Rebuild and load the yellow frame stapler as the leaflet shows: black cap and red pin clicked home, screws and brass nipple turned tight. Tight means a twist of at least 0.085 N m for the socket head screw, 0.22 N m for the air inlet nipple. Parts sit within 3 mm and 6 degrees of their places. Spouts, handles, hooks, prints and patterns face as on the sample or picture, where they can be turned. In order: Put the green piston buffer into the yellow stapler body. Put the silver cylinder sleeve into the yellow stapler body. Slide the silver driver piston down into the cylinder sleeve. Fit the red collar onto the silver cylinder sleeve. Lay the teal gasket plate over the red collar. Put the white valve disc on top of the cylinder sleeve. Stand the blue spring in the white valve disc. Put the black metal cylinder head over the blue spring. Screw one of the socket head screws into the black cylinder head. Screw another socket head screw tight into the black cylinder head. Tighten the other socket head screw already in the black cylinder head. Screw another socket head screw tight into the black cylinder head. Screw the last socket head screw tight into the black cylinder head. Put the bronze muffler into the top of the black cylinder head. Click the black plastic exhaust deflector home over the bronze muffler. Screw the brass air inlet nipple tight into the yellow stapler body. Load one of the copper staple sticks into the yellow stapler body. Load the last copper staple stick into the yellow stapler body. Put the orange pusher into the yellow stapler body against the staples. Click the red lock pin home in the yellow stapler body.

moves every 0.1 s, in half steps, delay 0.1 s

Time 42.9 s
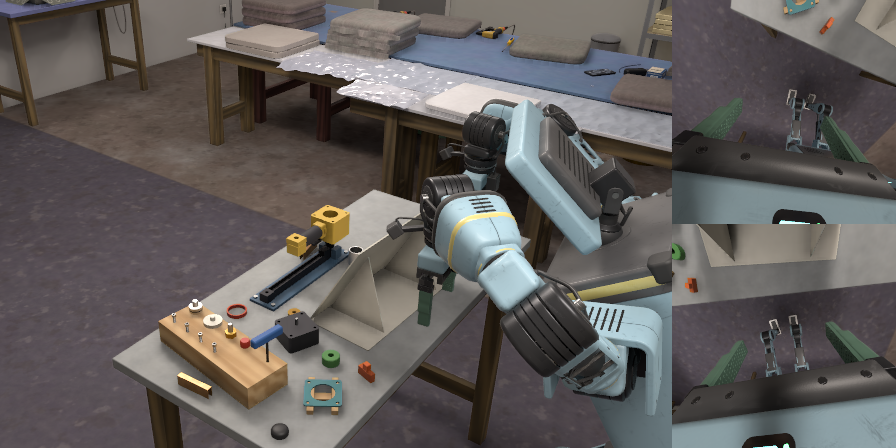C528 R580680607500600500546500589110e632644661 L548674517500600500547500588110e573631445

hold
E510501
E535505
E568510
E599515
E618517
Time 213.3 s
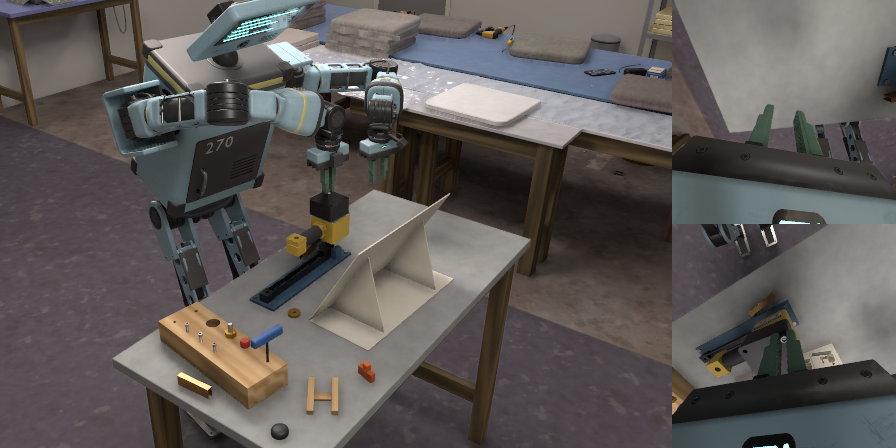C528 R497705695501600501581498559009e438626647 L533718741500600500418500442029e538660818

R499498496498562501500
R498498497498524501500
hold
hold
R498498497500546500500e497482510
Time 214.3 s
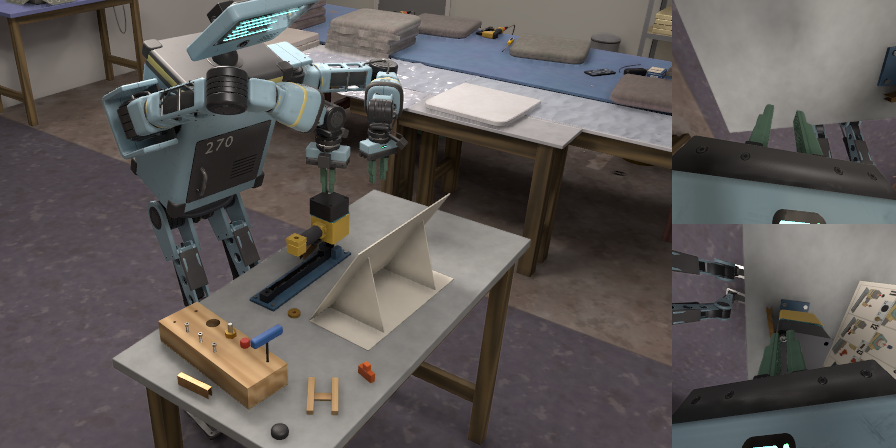C528 R497705695501600501597499475009e438620651 L533718741500600500418500442029e538660818

hold
R499498498498462501510
R499498498497422500506
R500500500499406498500
R500502500500406500500
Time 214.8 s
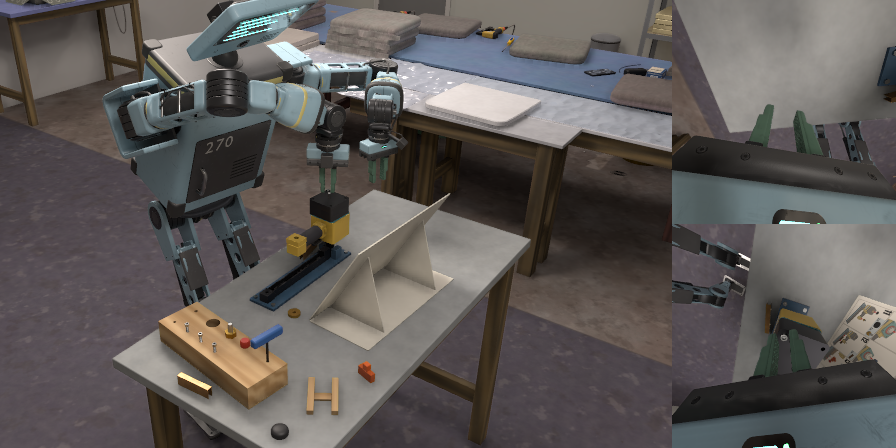C528 R496704694501600501600499502014e438622650 L533718741500600500418500442029e538660818

R501500502500406500500
R500500500500406500500
R500500500499406498500
R500500500499406498500e500512493
R500500500498406501500
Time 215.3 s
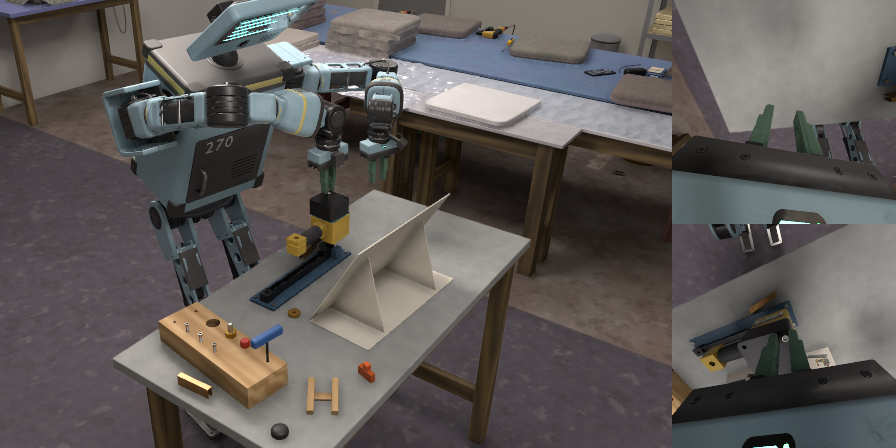C528 R497704694501600501561498579014e438629646 L533718741500600500418500442029e538660818

R500502500498406501500
R500502500500406500500
R500500500500412500500
R500500500499446498500
hold
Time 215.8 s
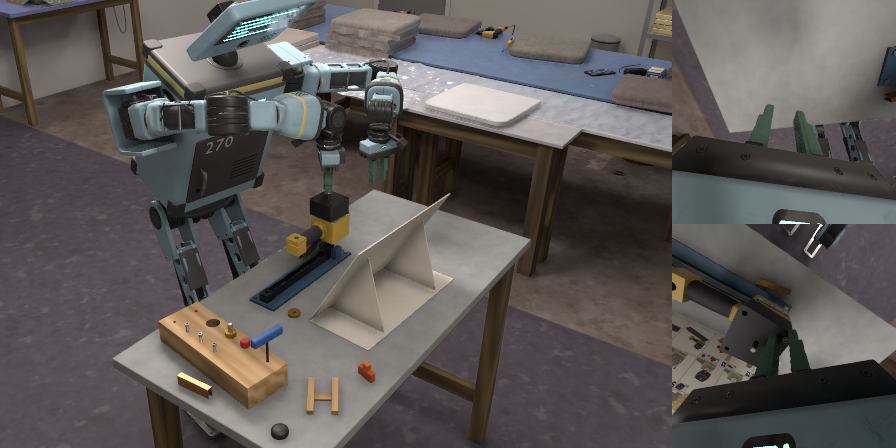C528 R497705694500600501479499598014e439633644 L533718741500600500418500442029e538660818

R500500500500498500500
hold
hold
R500500500500544500485
R500500500500590500500
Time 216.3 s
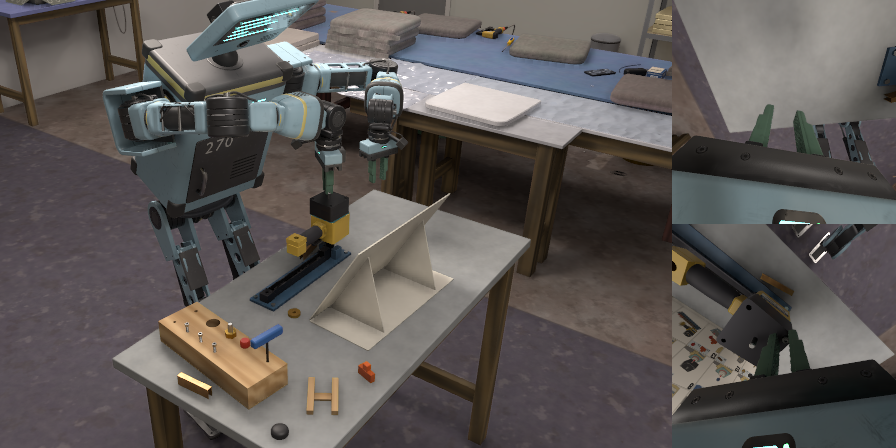C528 R497705694501600501475500597014e439634644 L533718741500600500418500442029e538660818

R500498497500608500500e498472511
R502498496500610500500
R502498496500610500500
R501498494500604500500
R499498496500566500500
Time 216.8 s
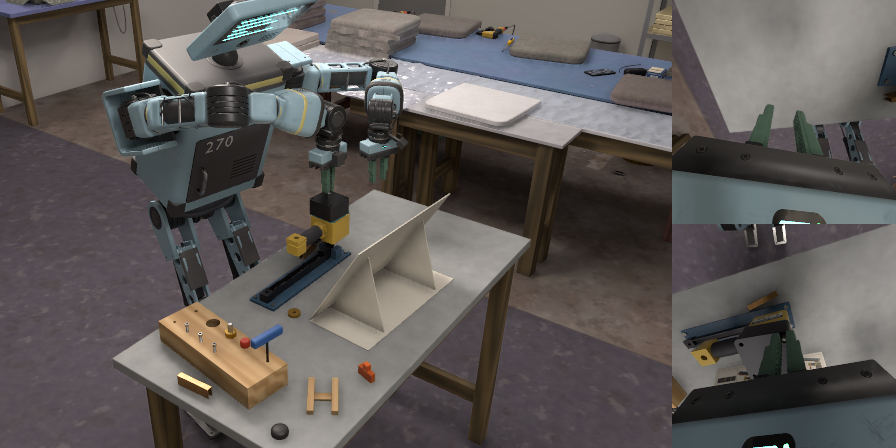C528 R497705695501600501566499575008e439628647 L533718741500600500418500442029e538660818

hold
R499498496498506501500
hold
hold
R499498496500548500500
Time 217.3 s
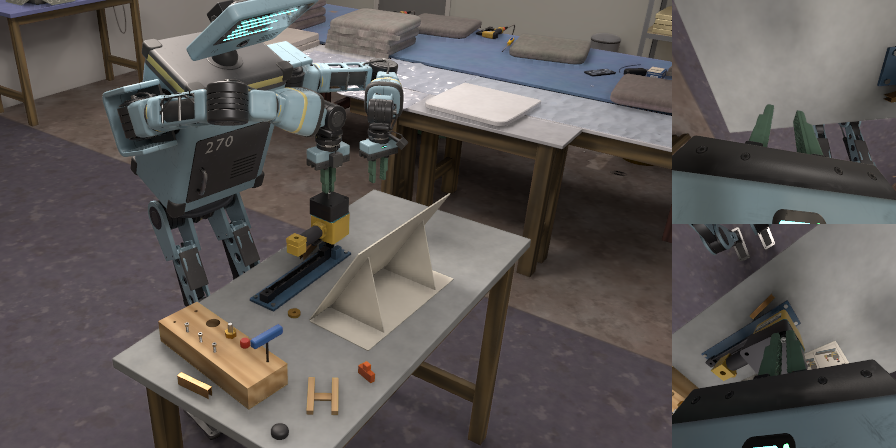C528 R497705695501600501579499561008e439627647 L533718741500600500418500442029e538660818

R499498496500586500500
R499498496498564501500
R498498497498526501500
hold
hold
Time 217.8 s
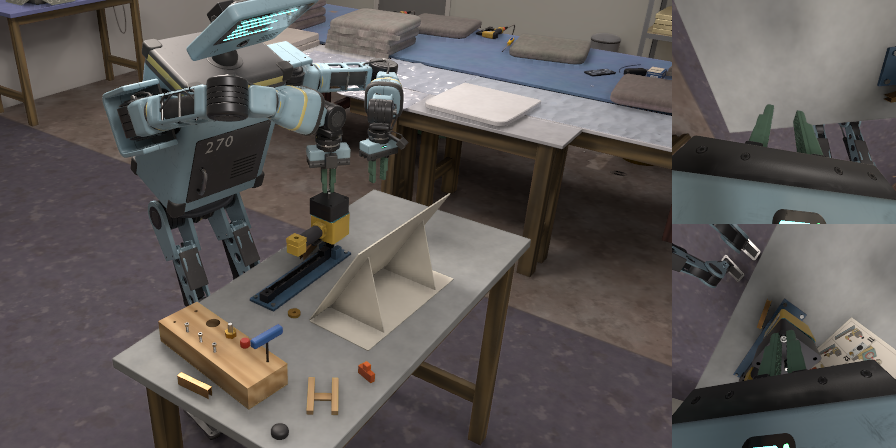C528 R497705695501600501597499523009e439624649 L533718741500600500418500442029e538660818

R499498498500546500500
R499498498501586502500
R499498498501564502500
R499498498500524500500
hold
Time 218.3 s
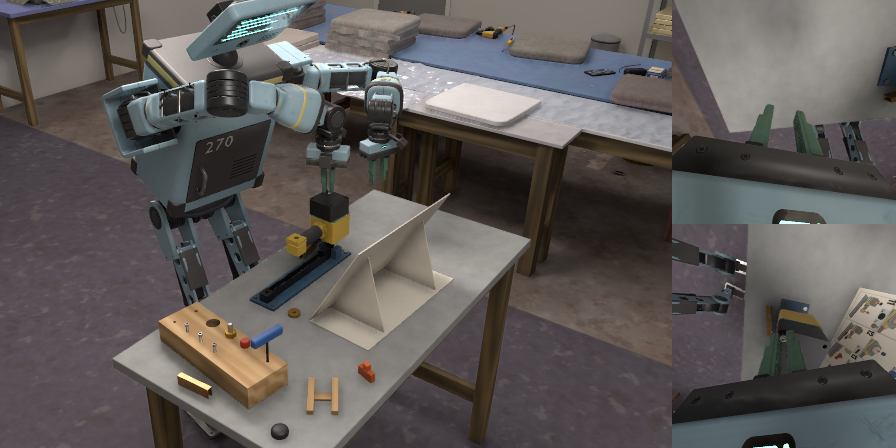C528 R497705694501600501598500482008e438622650 L533718741500600500418500442029e538660818

hold
R500498500500500500540
R500498500500500500540
R500498500500500500540
R500500500500500500540
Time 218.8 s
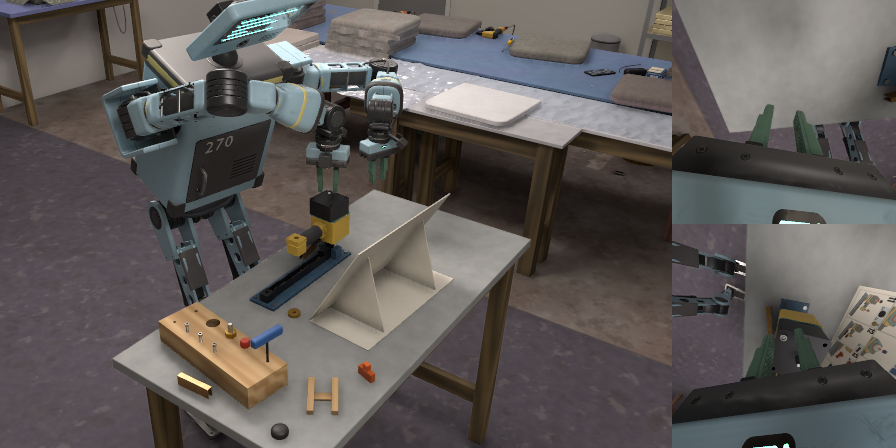C528 R497705694501600501598499481037e438621650 L533718741500600500418500442029e538660818

R500500500500500500540
R500500500500500500540
R500500500500500500529
hold
hold
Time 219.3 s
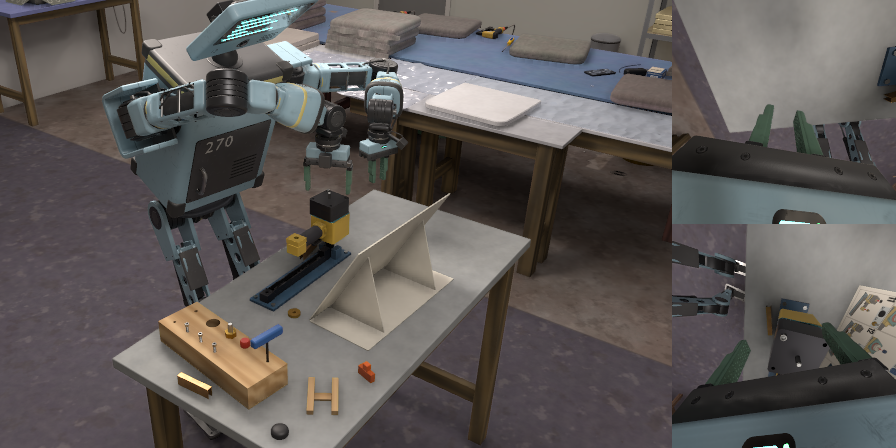C528 R497704694501600501598499481102e438621650 L533718741500600500418500442029e538660818

hold
R500498500
R500486500
R500474500500498500500
R500478500500484500500
R499486498500468500500
R499492498500462500500
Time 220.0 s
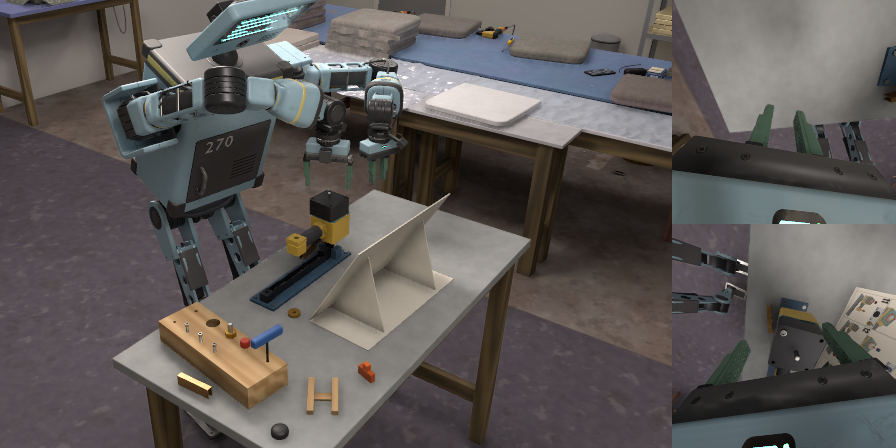C528 R497701694501600501599499486102e437620650 L533718741500600500418500442029e538660818

R499494498498460501500
R499494498498460501500
R500494497500462500500e498500497
R501496494500462500500
R501496494500460500500
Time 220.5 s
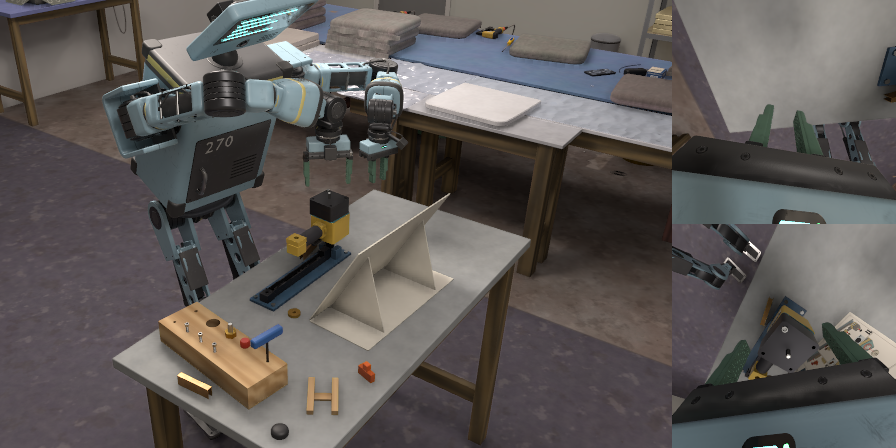C528 R496699694500600501597500523102e437621649 L533718741500600500418500442029e538660818

R499496496500460500500
R499496496500462500500
R499498496500462500500
R499498496499462498500
R500498493499462498500
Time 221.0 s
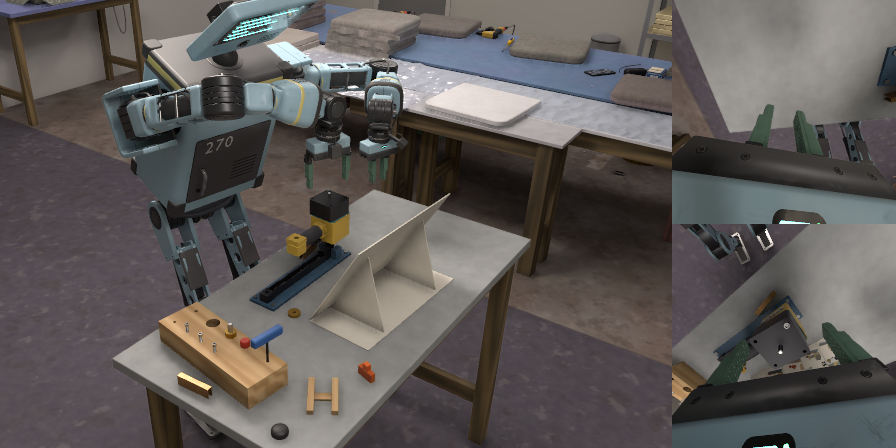C528 R496698692500600501582499557102e436623646 L533718741500600500418500442029e538660818

R500498493500462500500
R500500493500460500500
R500500493500460500500
R498500491500462500500
R498500491500462500500
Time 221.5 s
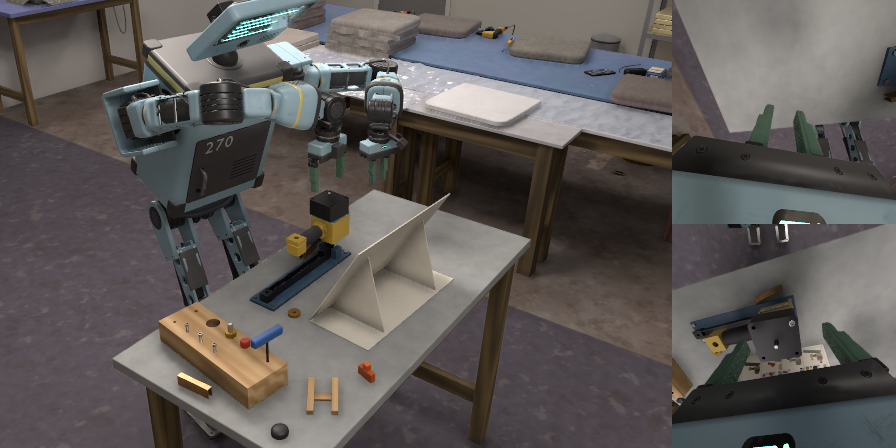C528 R496697691501600501555499583102e436626644 L533718741500600500418500442029e538660818

R500502493500462500500
R500502493500462500500
R498502491500462500500
R498500491500460500500
R500502490500460500500
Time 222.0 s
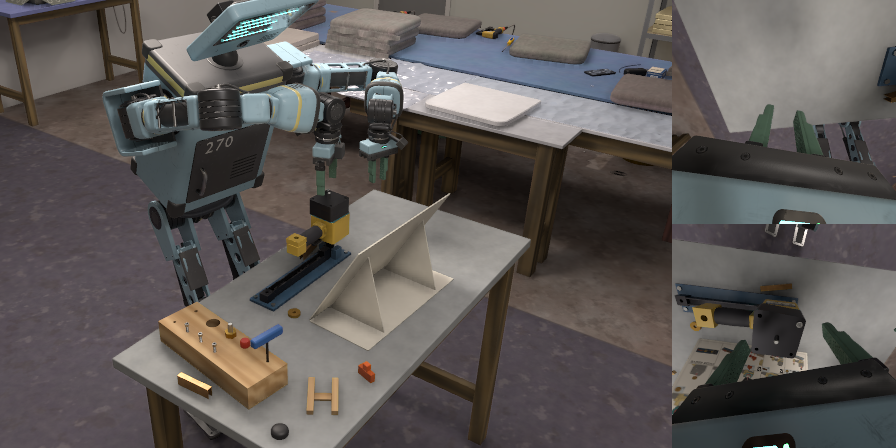C528 R496698688501600501522499598102e435629641 L533718741500600500418500442029e538660818

R500502490500462500500
R498502491500462500500
R498502491499462498500
R500504490499460498500
R498504491500460500500
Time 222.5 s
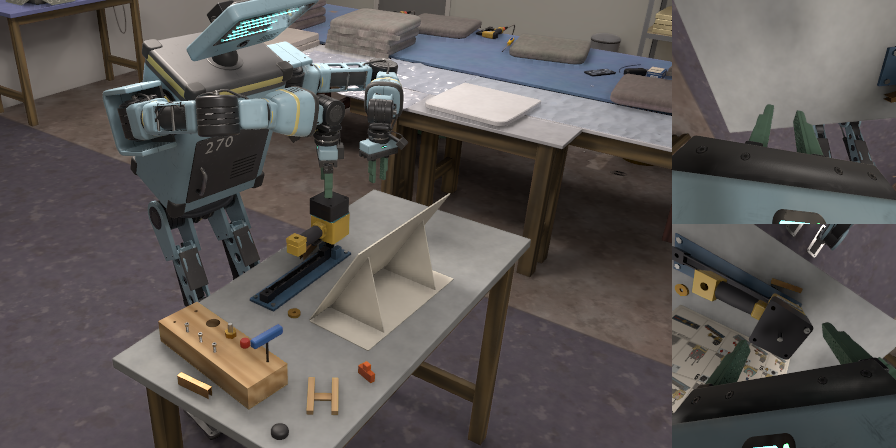C528 R496698686501600501485499599102e434631639 L533718741500600500418500442029e538660818

R498502491500462500500
R500502490500462500500e498500497
R500504490498462501500
R500504490500462500500
R498504491500462500500
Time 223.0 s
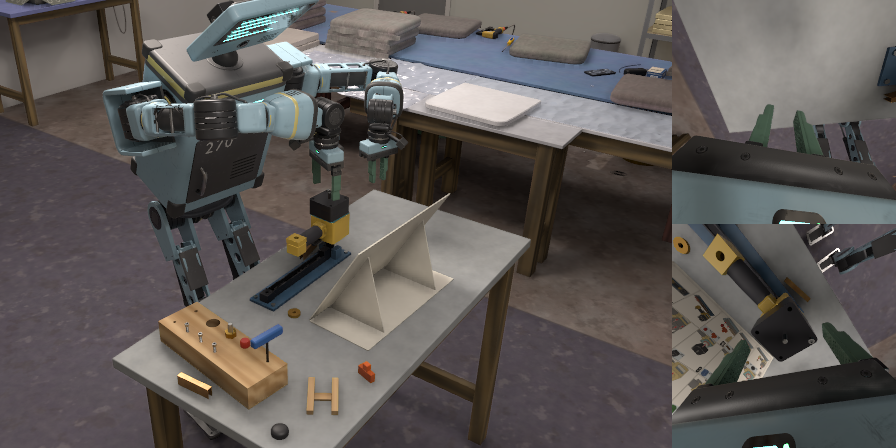C528 R496699683501600500450500586102e433633637 L533718741500600500418500442029e538660818

R498506491500460500500
R498508491500460500500
R498510491500464500500
R500514493500472500500
R500516497500482500500
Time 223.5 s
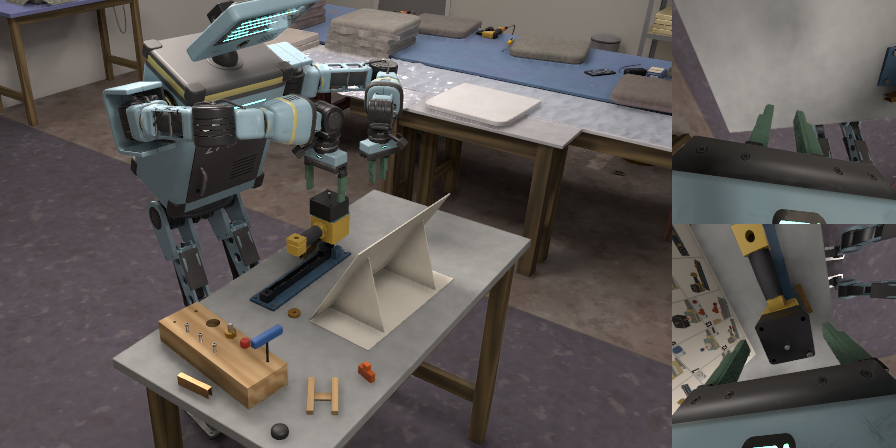C528 R495701681501600501422500563102e432636635 L533718741500600500418500442029e538660818

R500512497
hold
R500500500
hold
hold
R502512499
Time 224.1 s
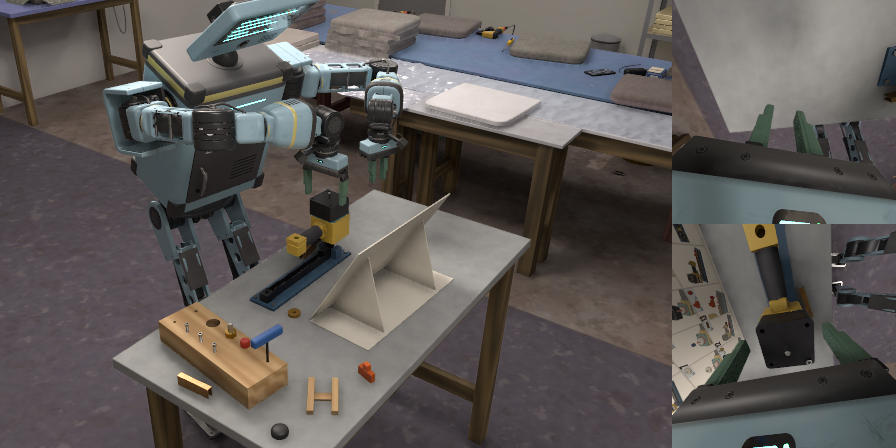C528 R495703680501600501417500556102e432638635 L533718741500600500418500442029e538660818

R502528499
R502540499
R502544499
R502546499
R500544500
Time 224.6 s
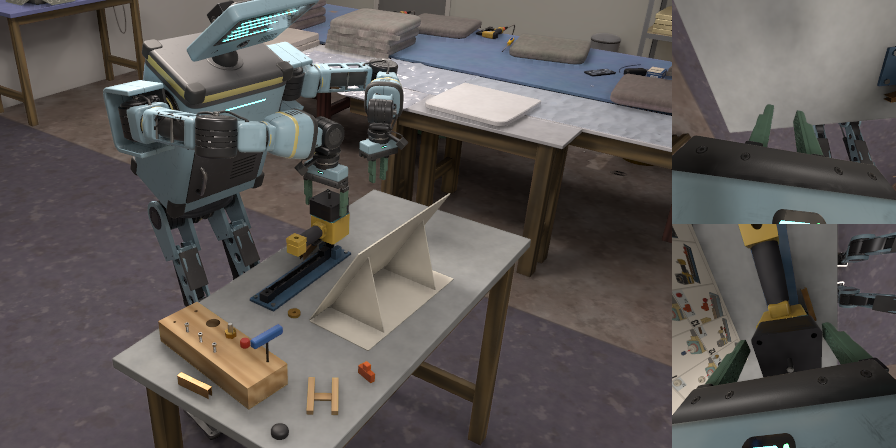C528 R496712680501600501417500556102e433642635 L533718741500600500418500442029e538660818

R500534500
R500524500
R500514500
hold
hold
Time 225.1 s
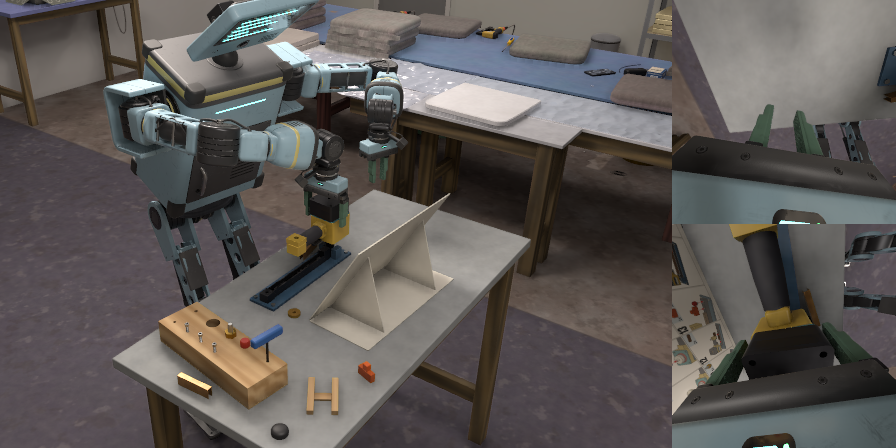C528 R496719680501600501417500556102e434647635 L533718741500600500418500442029e538660818

hold
R500500500500500500471
hold
hold
hold
hold
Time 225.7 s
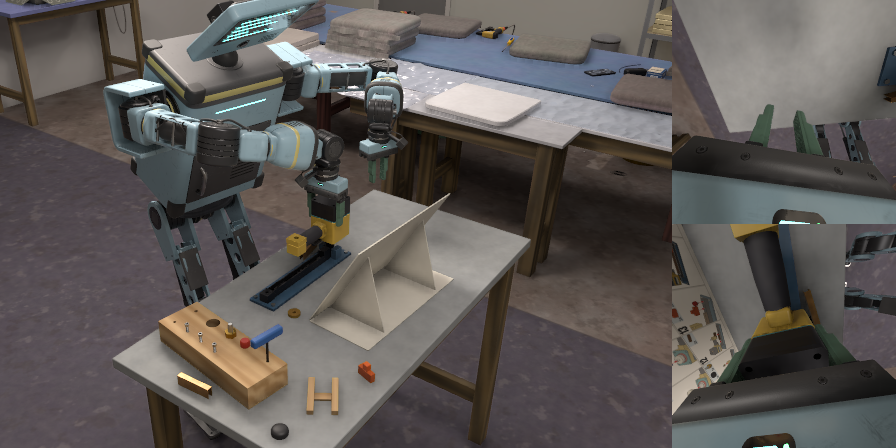C528 R496719680501600501417500556080e434647635 L533718741500600500418500442029e538660818

hold
hold
R501498502500500500490
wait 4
R501498502500500500515
hold
hold
hold
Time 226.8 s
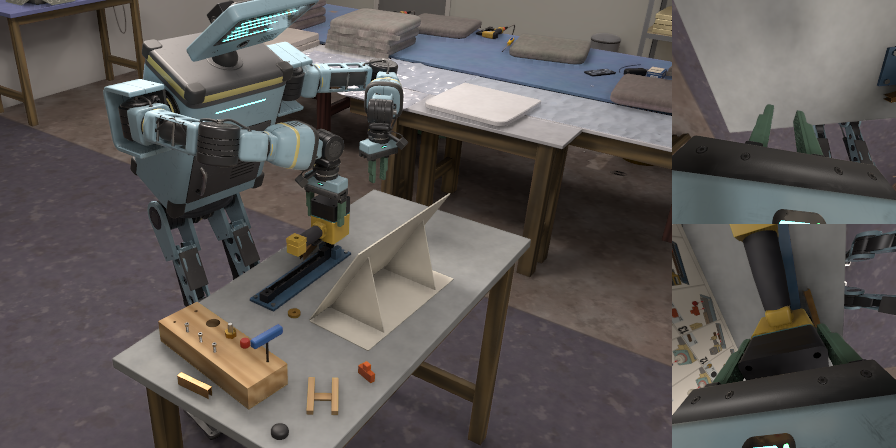C528 R496719680501600501417500556095e434647635 L533718741500600500418500442029e538660818

R499492498
R499478498
R500460500
R500442500
R500436500e495462504
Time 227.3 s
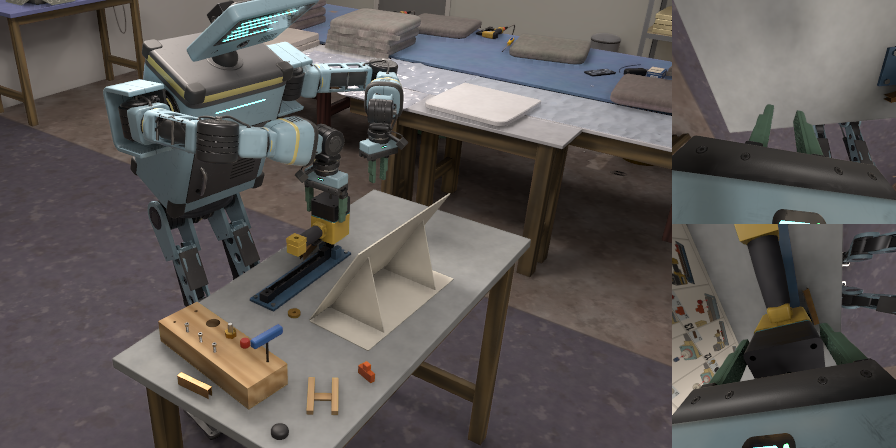C528 R496714680501600501417500556095e434644635 L533718741500600500418500442029e538660818

R498438501e492460503
R500456500500492500500
R501480502500476500500
R502496503500464500500
R504500505500460500500
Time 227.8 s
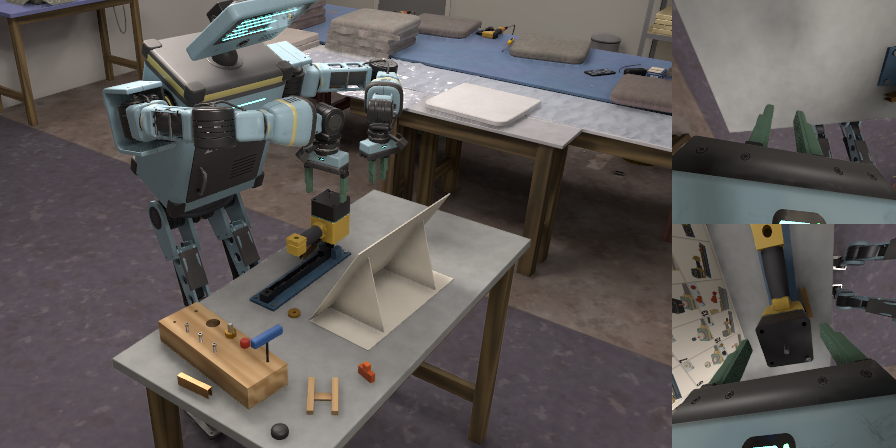C528 R496701680501600501413500549095e432637635 L533718741500600500418500442029e538660818

R502500503500460500500
R501500504500462500500
R501502504500462500500
R502502503500462500500
R504500505500462500500
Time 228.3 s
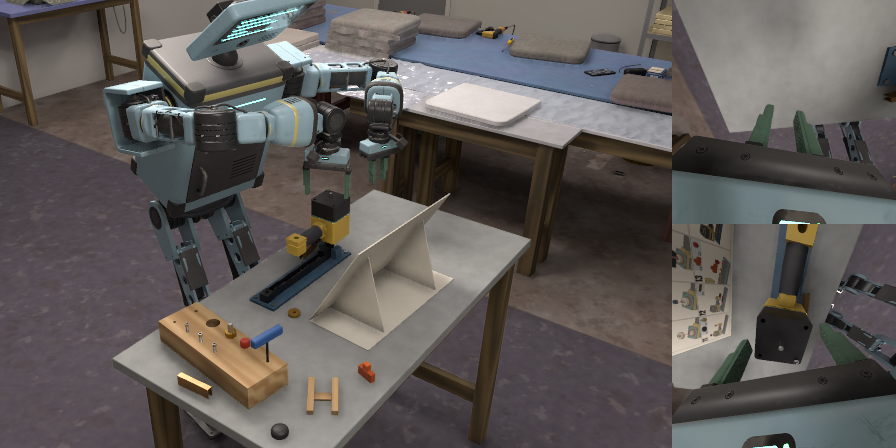C528 R496701681501600501401501514095e433639636 L533718741500600500418500442029e538660818

R502500506500460500500
R502500506500460500500
R502500503500462500500
R502500503499462498500
R502500503499462498500
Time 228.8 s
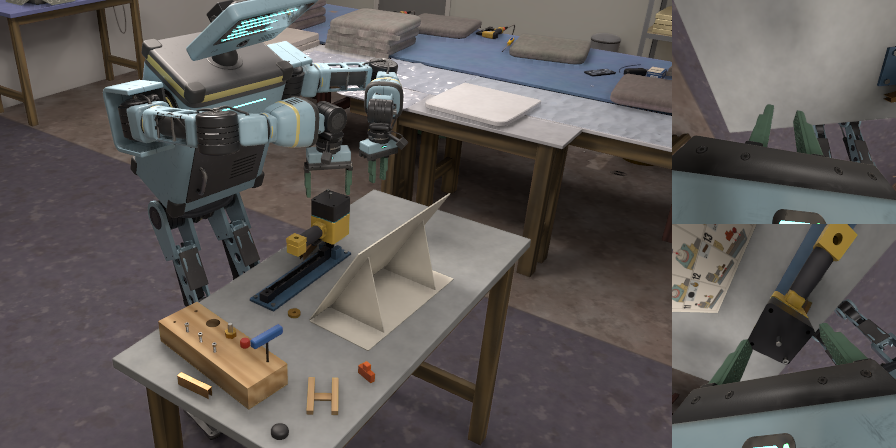C528 R497701682501600501403501477095e434640636 L533718741500600500418500442029e538660818

R501500504500462500500
R501500504500462500500
R502500503500460500500
R502500503500460500500
R502500503498462501500e504496505
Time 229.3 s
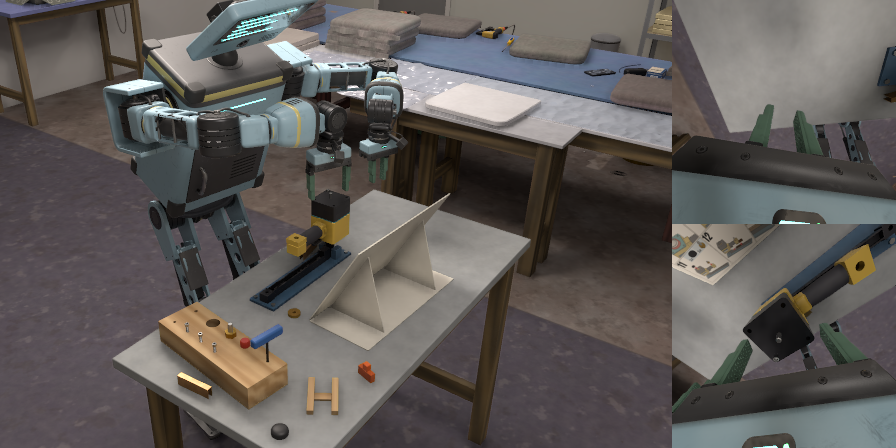C528 R498701683501600501418501443095e435642637 L533718741500600500418500442029e538660818

R502500503498462501500
R504500505500466500500
R502500503500472500500
R501500502500480500500
hold
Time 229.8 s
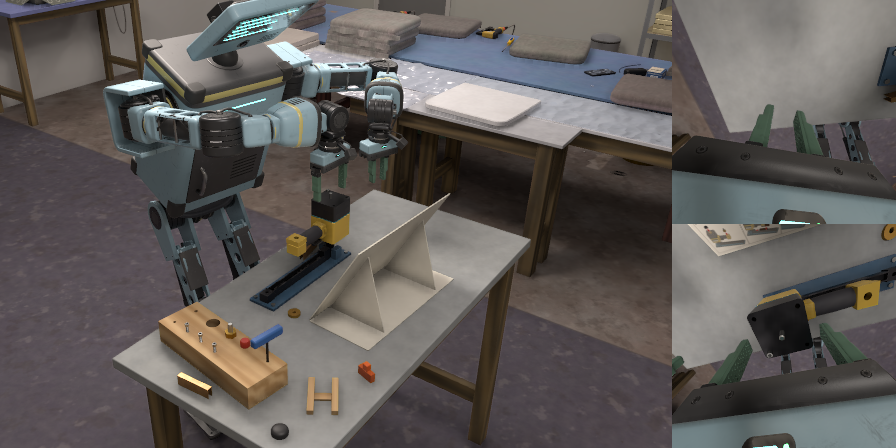C528 R498701684501600501441501419095e436642638 L533718741500600500418500442029e538660818

hold
hold
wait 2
R498514501
R498528501
R500542500
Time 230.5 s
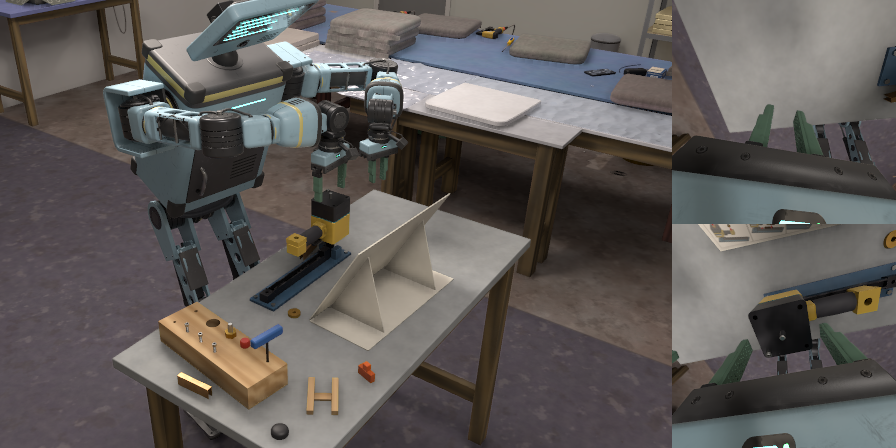C528 R498702685501600501444501417095e436643638 L533718741500600500418500442029e538660818

R500550500
R500554500
R500548500
R500538500
R500526500
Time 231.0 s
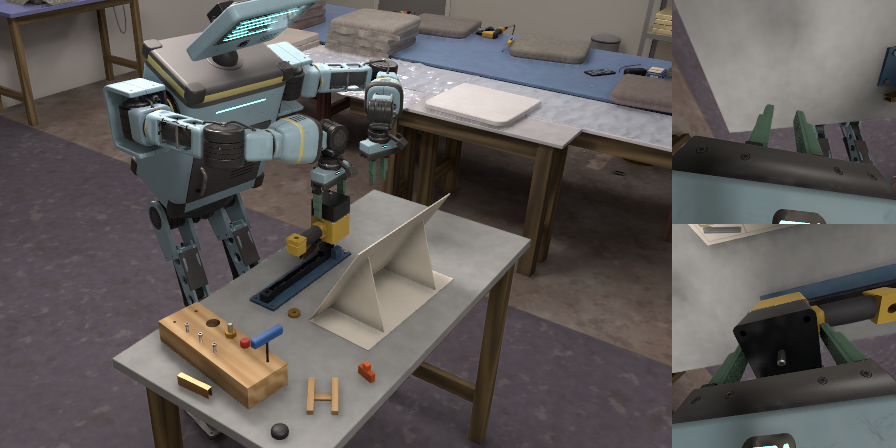C528 R498715685501600501444501417095e437650637 L533718741500600500418500442029e538660818

R500512500
hold
hold
R500500500500500500478
hold
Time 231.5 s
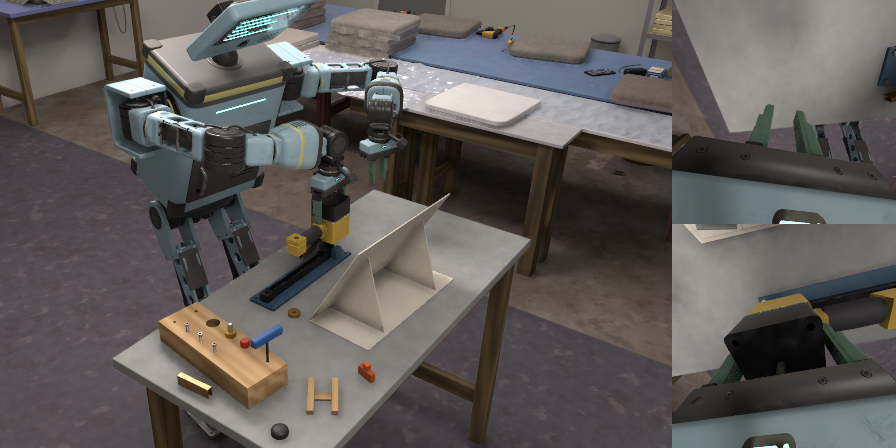C528 R498718685501600501444501417095e437651638 L533718741500600500418500442029e538660818

hold
hold
R499500498
hold
R499500498500500500490
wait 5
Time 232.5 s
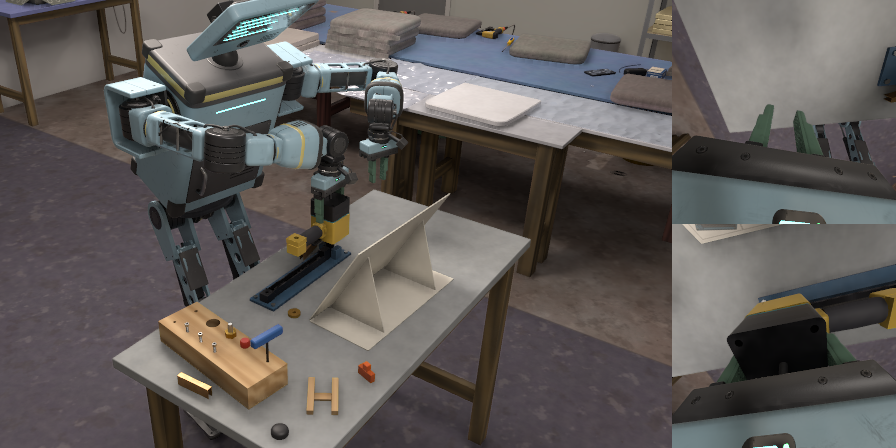C528 R498718685500600501444501417080e437651638 L533718741500600500418500442029e538660818

R499500498500500500513
hold
hold
hold
R501492502
R501478502
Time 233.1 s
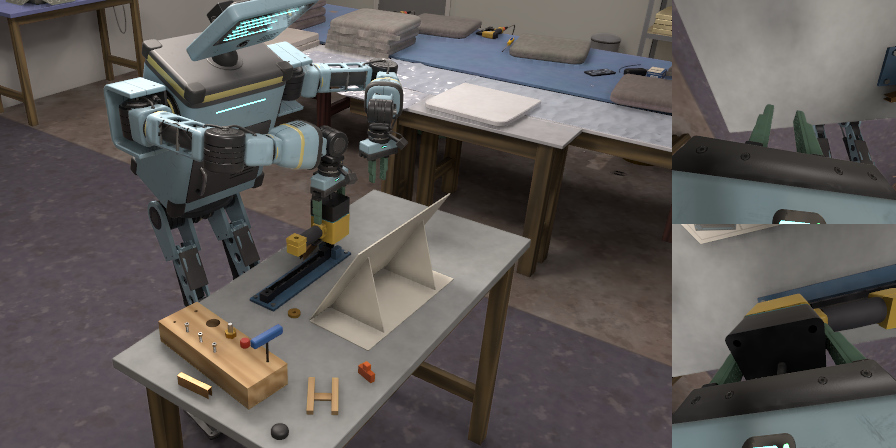C528 R498718685500600501444501417093e437651638 L533718741500600500418500442029e538660818

R500456500
R500436500
R500430500
R500438503
R499454508500506500500
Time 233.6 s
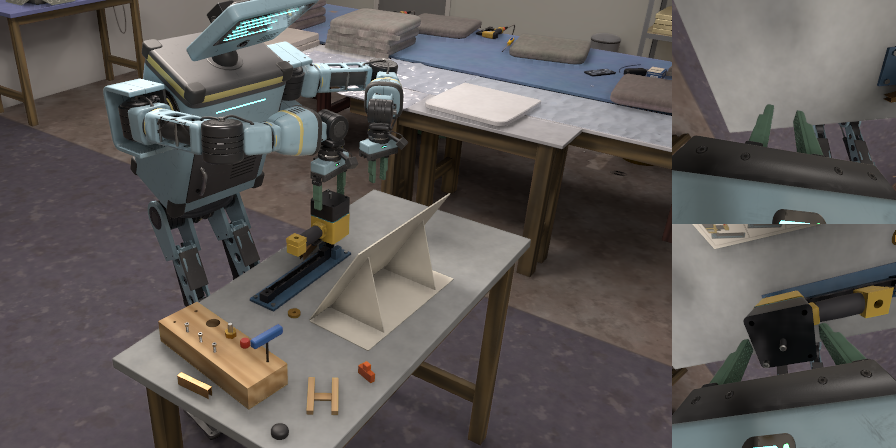C528 R498706685501600500444501417093e436645637 L533718741500600500418500442029e538660818

R497474520500518500500e506478511
R496490531500528500500e508482514
R495498536500532500500
R494500535500530500500
R495500529500524500500
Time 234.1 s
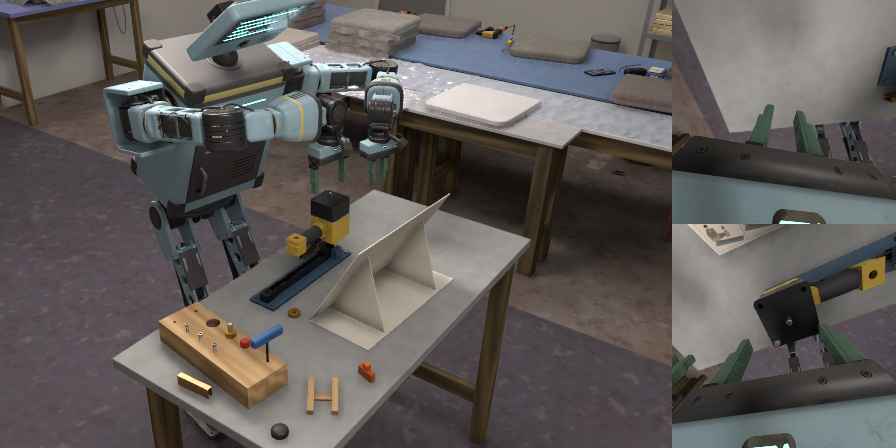C528 R497699691501600500429501429093e438640640 L533718741500600500418500442029e538660818

R497500520502540499500
R499500508502574499500
R500500500501598502500
R500500500501606502500
R501500502500606500500e499482506
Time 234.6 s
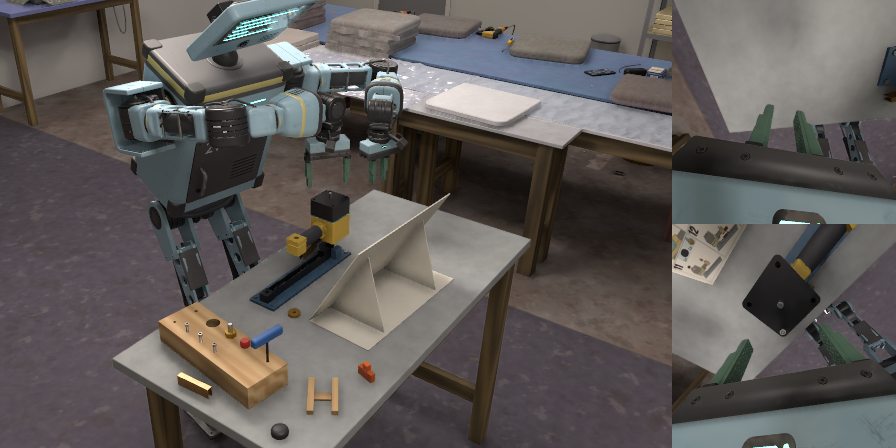C528 R496699695501600501403501477093e439638642 L533718741500600500418500442029e538660818

R500498500500606500500
R500498500502608499500
R502500499502608499500
R502500499500606500500e498478507
R500500500501608502500
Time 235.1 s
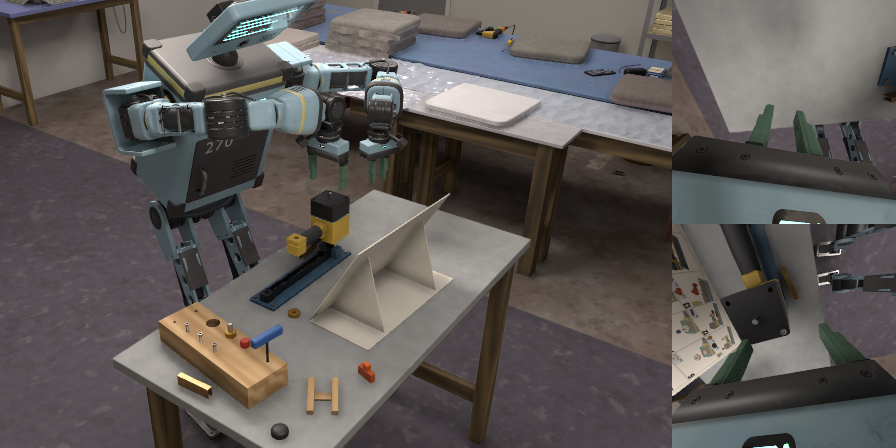C528 R497699695501600501429500570093e438634643 L533718741500600500418500442029e538660818

R500500500500608500500
R500500500500606500500
R500500500500606500500e496476508
R500500500503608500500
R500498500502584499500
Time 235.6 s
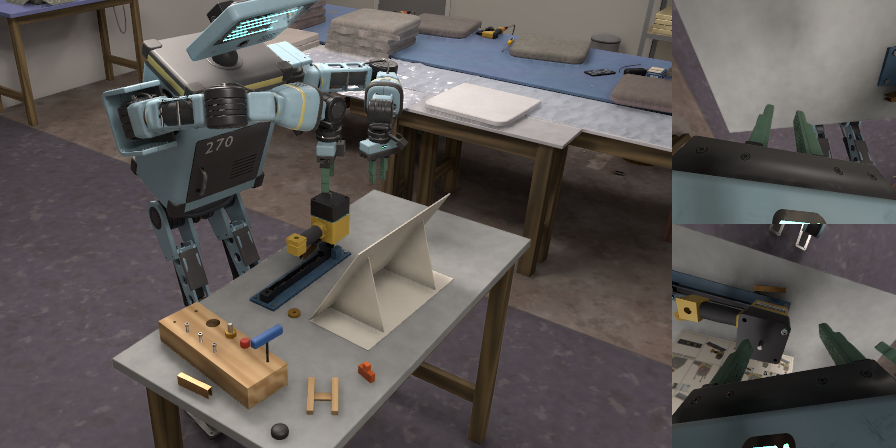C528 R496699695501600500521499598093e438628646 L533718741500600500418500442029e538660818

R500498500500540500500
hold
hold
hold
R500500500500500500460
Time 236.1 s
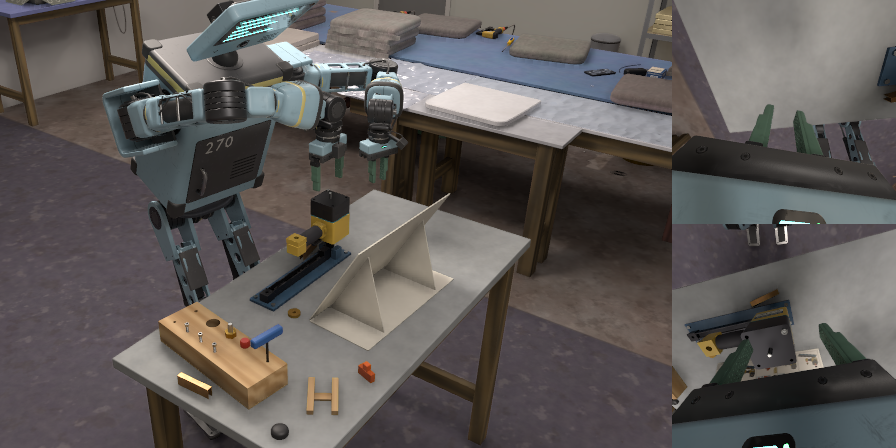C528 R496699695501600501556499583093e438625647 L533718741500600500418500442029e538660818

R500500500500500500460
R500500500500500500460
R500500500500500500460
R500500500500500500460
hold
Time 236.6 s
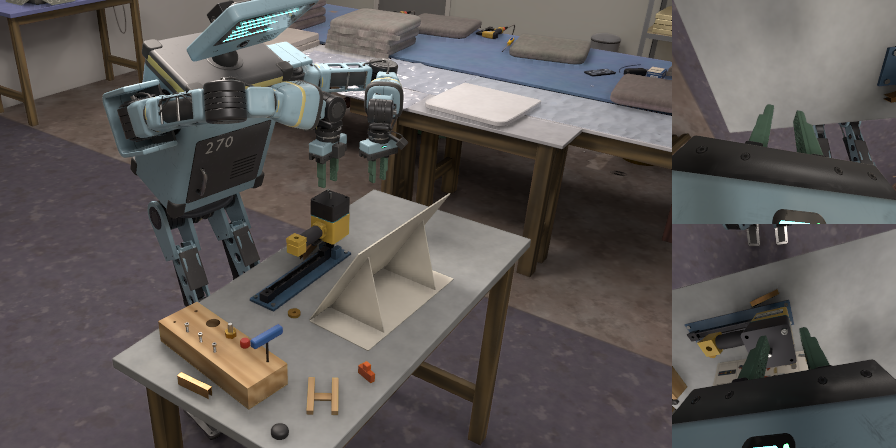C528 R496699695501600501556499583036e438626647 L533718741500600500418500442029e538660818

hold
hold
R500506500
R500518500
R500524500
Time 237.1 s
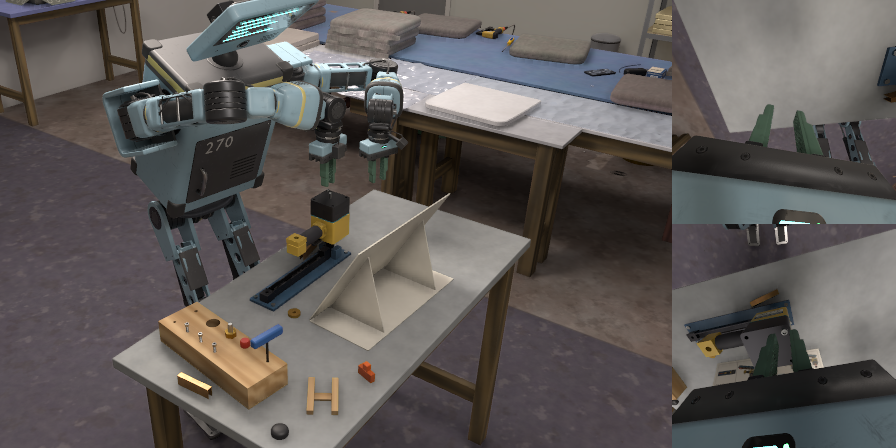C528 R496700695501600501556499583017e438626646 L533718741500600500418500442029e538660818

R500524500
R500518500
hold
R500502500
hold
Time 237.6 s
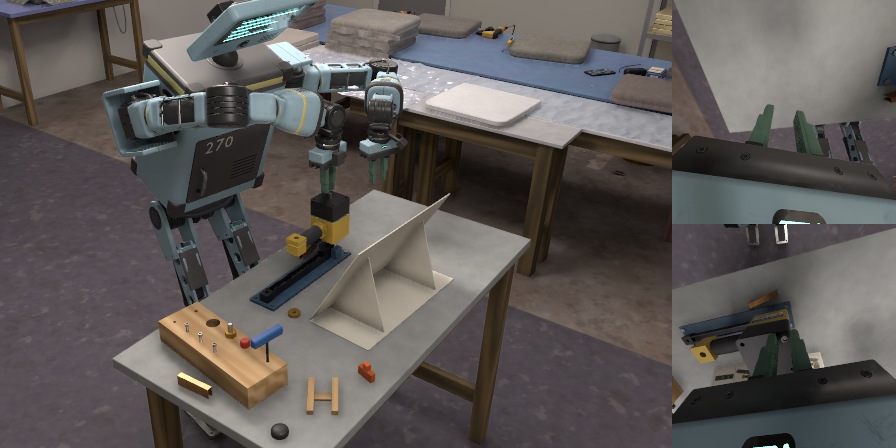C528 R496704695501600501556499583017e439628646 L533718741500600500418500442029e538660818

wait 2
R500500500500454500482
R500500500500408500500e502512496
R503500500500392500500
R502500499499400498500
R502500499499436498500
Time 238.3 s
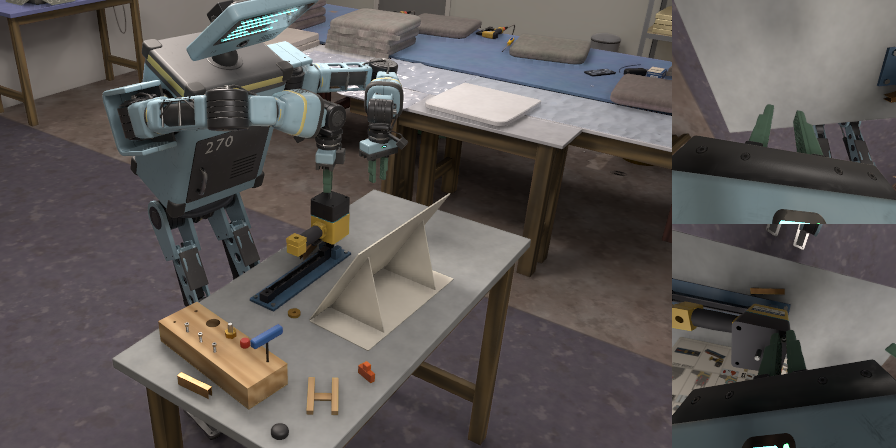C528 R496704695500600501506499600009e439631645 L533718741500600500418500442029e538660818

hold
hold
R501500502500500500500
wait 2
R503500500500458500500
R503500500500416500500
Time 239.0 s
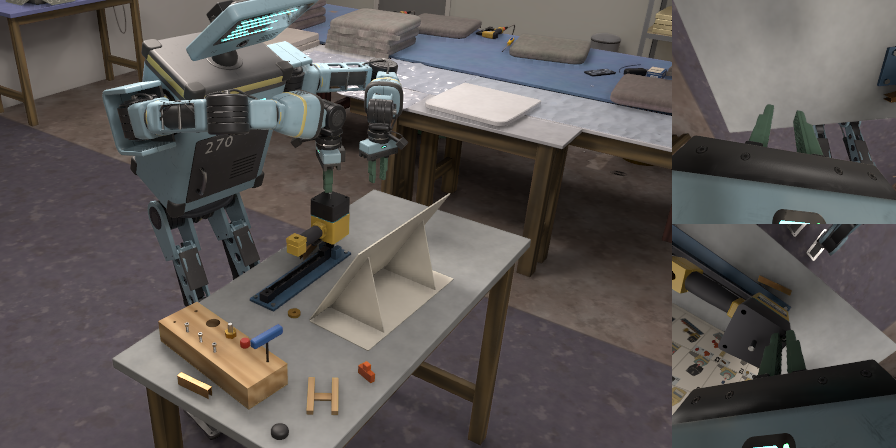C528 R496704695501600501478499597008e439632645 L533718741500600500418500442029e538660818

R503500500500402500500
R503500500499408498500
R501500502499442498500
R501502502502478499500
hold
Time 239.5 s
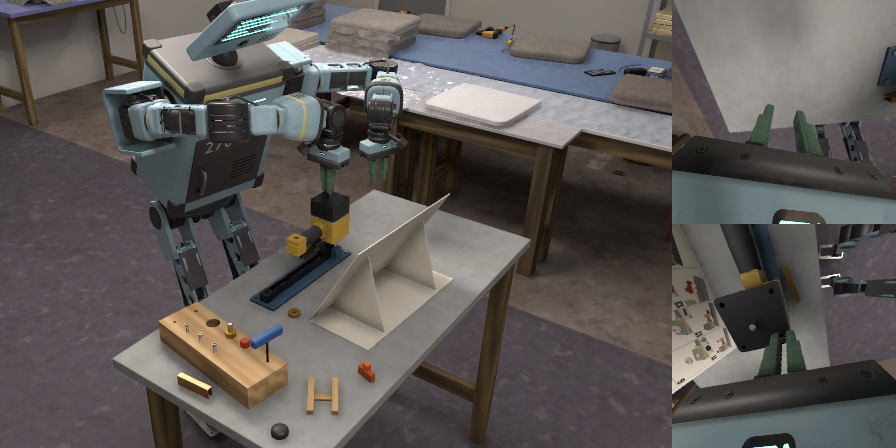C528 R497704695501600500418501558008e439636644 L533718741500600500418500442029e538660818

hold
R501502502500500500540
R501502502500500500540
R501502502500500500540
R500500500500500500540
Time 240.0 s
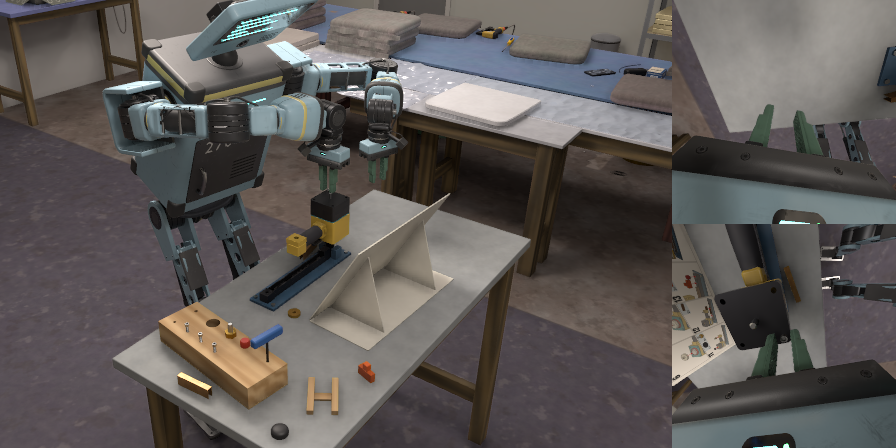C528 R497704695501600500417500556027e439637644 L533718741500600500418500442029e538660818

R500498500500500500540
R500500500500500500540
hold
hold
R500498497
